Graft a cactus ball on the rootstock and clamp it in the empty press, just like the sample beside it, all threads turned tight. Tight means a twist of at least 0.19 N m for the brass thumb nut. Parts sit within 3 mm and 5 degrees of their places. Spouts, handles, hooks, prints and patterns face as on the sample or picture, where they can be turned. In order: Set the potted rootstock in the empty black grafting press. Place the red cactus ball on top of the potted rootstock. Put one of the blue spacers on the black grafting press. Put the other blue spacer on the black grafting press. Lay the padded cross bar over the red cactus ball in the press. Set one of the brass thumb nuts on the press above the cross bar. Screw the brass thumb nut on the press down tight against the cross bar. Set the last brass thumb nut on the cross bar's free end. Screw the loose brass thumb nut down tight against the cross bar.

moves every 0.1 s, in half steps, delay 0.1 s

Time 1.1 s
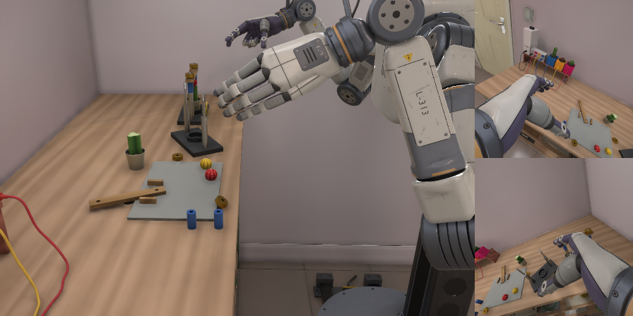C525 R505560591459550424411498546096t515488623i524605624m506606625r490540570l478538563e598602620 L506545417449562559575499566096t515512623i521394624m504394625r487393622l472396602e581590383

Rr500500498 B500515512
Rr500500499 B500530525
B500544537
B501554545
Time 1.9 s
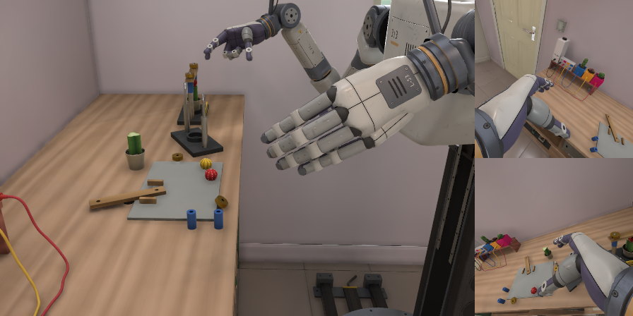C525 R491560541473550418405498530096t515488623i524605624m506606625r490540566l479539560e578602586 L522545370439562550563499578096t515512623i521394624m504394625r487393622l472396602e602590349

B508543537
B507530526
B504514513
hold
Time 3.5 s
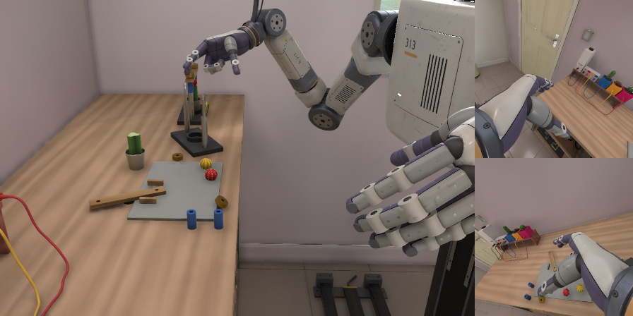C525 R485559505484548414402500518096t515488623i524605624m506606625r490540566l479539560e565602561 L534545340434562542553499585096t515512623i521394624m504394625r487393622l472396602e616590329

R510476456471486485500e487490506
R513470446466482481500e483488506
R515464443460478476500e481486507
R519460440454476470500e480484510
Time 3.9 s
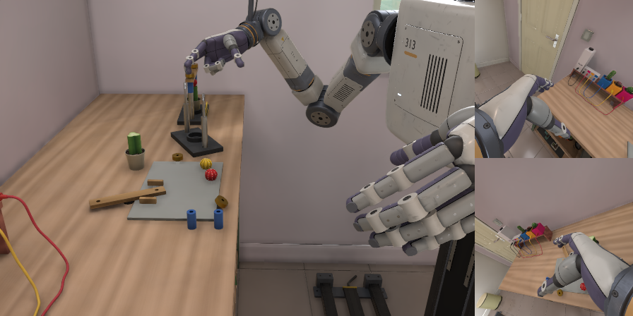C525 R487554496497533406401511507096t515488623i524605624m506606625r490540566l479539560e563600562 L534545340434562542553499585096t515512623i521394624m504394625r487393622l472396602e616590329

R521456441449474461500e479482511
R521450444447472455500e477480512
R517446449445472445500e476476511
R514444455444470436500e475472513
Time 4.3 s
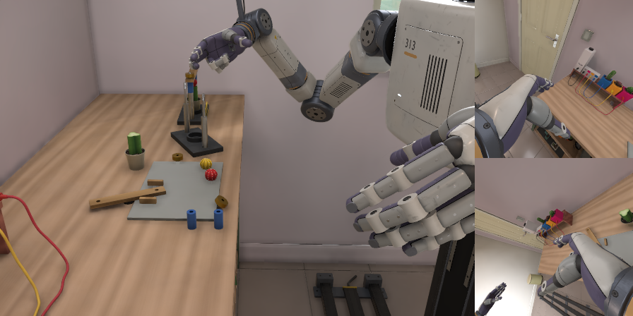C525 R491545485517499402407533483096t515488623i524605624m506606625r490540566l479539560e558597564 L534545340434562542553499585096t515512623i521394624m504394625r487393622l472396602e616590329

R507444462442470425500e475472513
R498444471444470417500e475470516
R484448479446472409500e476468515
R468456487448472400500e478464517
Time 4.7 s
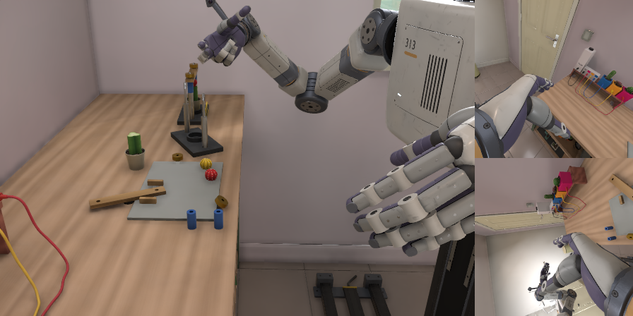C525 R493532477524453415437559450096t515488623i524605624m506606625r490540566l479539560e553591567 L534545340434562542553499585096t515512623i521394624m504394625r487393622l472396602e616590329

R451466494449474395500e479464516
R433476500450476389500e478462514
R417490504450480382500e478462514
R399506510451484379500e477462512
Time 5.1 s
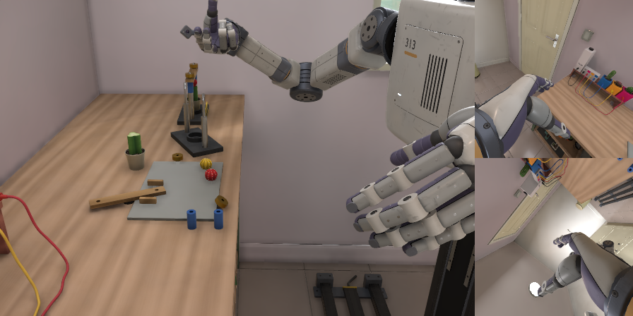C525 R483523477490421440493561421096t515488623i524605624m506606625r490540566l479539560e549584570 L534545340434562542553499585096t515512623i521394624m504394625r487393622l472396602e616590329

R387524516450490378500e476462511
R378538521450496378500e475460509
R373556527451502379500e473460506
R373568532453510383500e471460502
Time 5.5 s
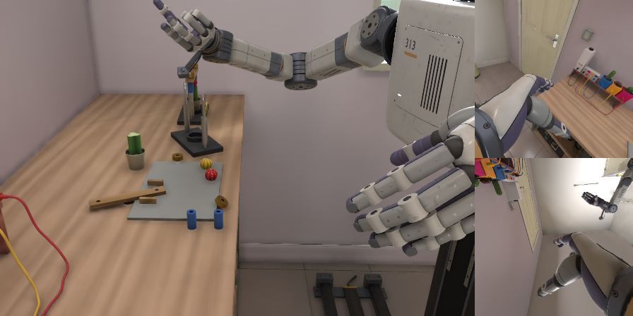C525 R460527480432437463534517408096t515488623i524605624m506606625r490540566l479539560e544576572 L534545340434562542553499585096t515512623i521394624m504394625r487393622l472396602e616590329

R376584537454518384500e470462498
R388592541456524388500
R405600545460528393500
R425602546464530400500e471462495
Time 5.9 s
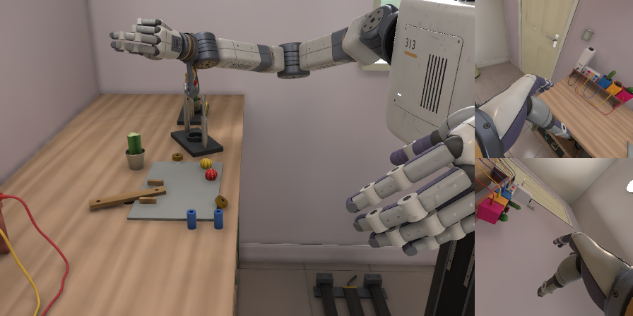C525 R434545488401497483517465408096t515488623i524605624m506606625r490540566l479539560e538568572 L534545340434562542553499585096t515512623i521394624m504394625r487393622l472396602e616590329

R445602547465532406500e475466495
R465598546469532411500e477466494
R483588547472534416500e482462497
R499580543476532423500e484466498
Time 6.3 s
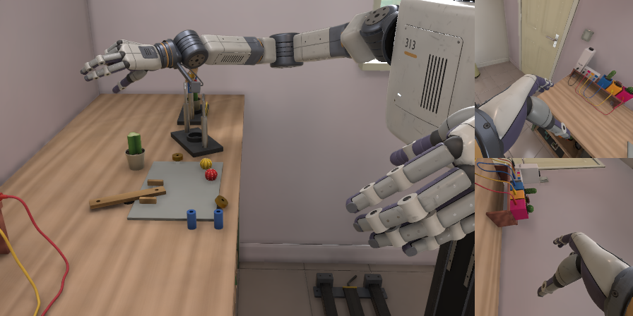C525 R423567498417556496468448421096t515488623i524605624m506606625r490540566l479539560e533561571 L534545340434562542553499585096t515512623i521394624m504394625r487393622l472396602e616590329

R509570540478530429500e487468499
R517558537480528436500e490470499
R522546534485528443500e493472500
R523536528487524451500e492476498
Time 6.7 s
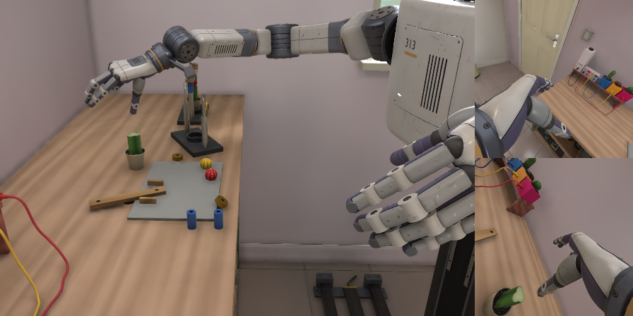C525 R425583506453588498431462439096t515488623i524605624m506606625r490540566l479539560e530555571 L534545340434562542553499585096t515512623i521394624m504394625r487393622l472396602e616590329

R524528523488522460500e496480500
R520522520491518468500e494484499
R517516515494514475500e498486501
R511508510495508482500
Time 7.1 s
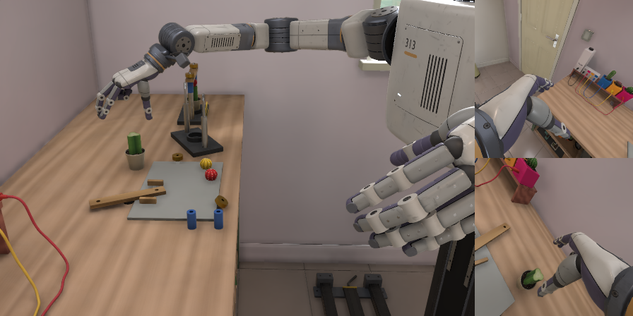C525 R431590511480598496414480453096t515488623i524605624m506606625r490540566l479539560e529551571 L534545340434562542553499585096t515512623i521394624m504394625r487393622l472396602e616590329

R508504505498504489500
hold
hold
R500502500500500500500t500501500i500499500m500499500
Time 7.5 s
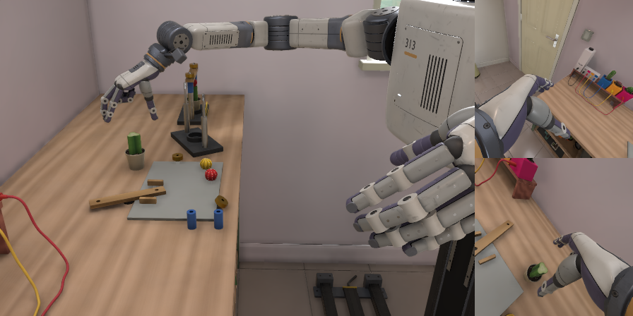C525 R433591512488599495411487457096t515488623i524605624m506606625r490540566l479539560e529549571 L534545340434562542553499585096t515512623i521394624m504394625r487393622l472396602e616590329

R502514503t500512501i500485501m500488500
R507526507500502500500
R507532507t500512501i500495500m500488500
R505530504t500504500i500498500m500495500
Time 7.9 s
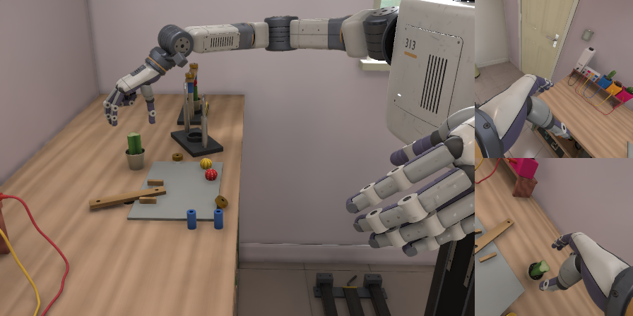C525 R434594513488599495410487458079t515499624i524592625m506595625r490540566l479539560e530550571 L534545340434562542553499585096t515512623i521394624m504394625r487393622l472396602e616590329

R501518502t500501500m500499500
R500508500t500507500i500493500m500497500r500501499l500500499
Rt500501500i500501500m500499500r500501500l499500500
R500500500t500507500i500498500m500496500r500500499l500500499
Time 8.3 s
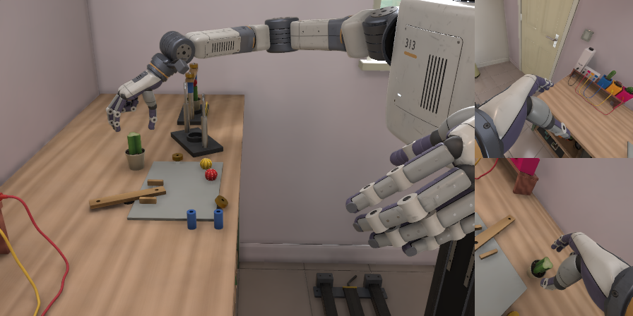C525 R434597513488599495410487458069t515505625i524588625m506591625r490540566l479539559e530551571 L534545340434562542553499585096t515512623i521394624m504394625r487393622l472396602e616590329

Rt500498500i500502500m501500500r500500501l500500501
R497510499m500501500
R493530497i500501500
R492548498
R494558499
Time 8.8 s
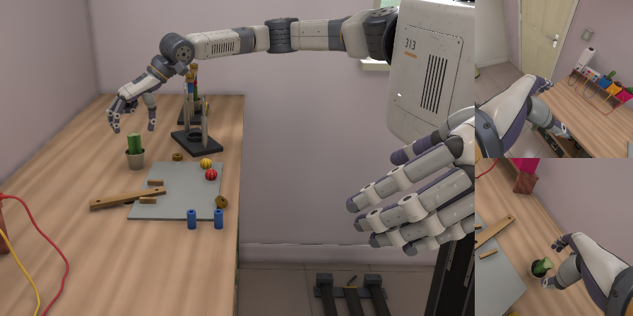C525 R434599513488599495410487458071t515504625i524590626m506590625r490540567l479539560e530552571 L534545340434562542553499585096t515512623i521394624m504394625r487393622l472396602e616590329

R498560501
R502562499
R500554500
R500544500
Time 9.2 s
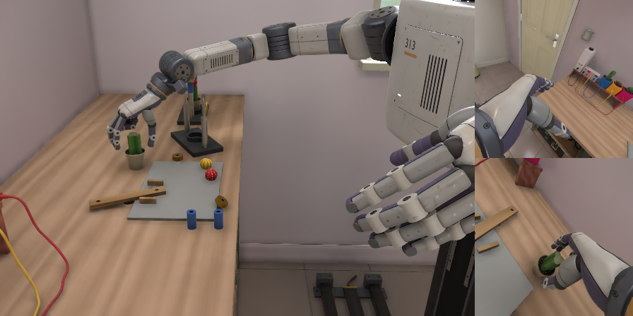C525 R433611513488599495410487458071t515504625i524590626m506591625r490540567l479539560e529555570 L534545340434562542553499585096t515512623i521394624m504394625r487393622l472396602e616590329

R500528500
hold
R500502500
hold
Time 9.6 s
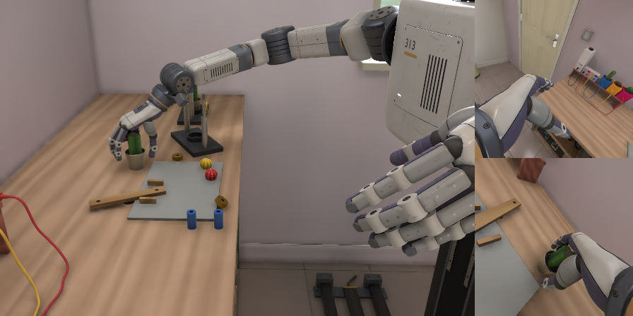C525 R433617513488599495410487458071t515504625i524590626m506591625r490540567l479539560e529558569 L534545340434562542553499585096t515512623i521394624m504394625r487393622l472396602e616590329

hold
Rt500504500i500496500m500495500
hold
Rt500504500i500496500m500495500
Rt500504500i500495500m500495500
